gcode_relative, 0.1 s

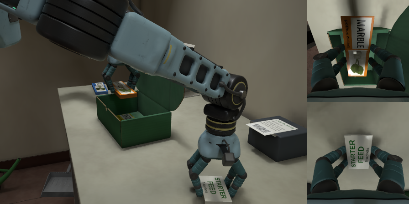R 502 -381 17, 0 0 -100, -94 35 0, 50, tips 19 -32 131, 19 35 131, -19 35 131, -19 -32 131. L 414 88 123, -1 1 -100, 100 6 -1, 53, tips 19 33 131, 19 -36 131, -19 -35 131, -19 34 131. Base. Camera 193 -816 391, 33 88 -33, 94 -35 1

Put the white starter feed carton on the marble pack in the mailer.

T1 G91 G1 X0.0 Y0.0 Z0.0 A0.0 B0.0 C0.0 S35.7
T2 G91 G1 X2.5 Y-15.5 Z-0.4 A0.0 B-0.1 C0.6 S37.8
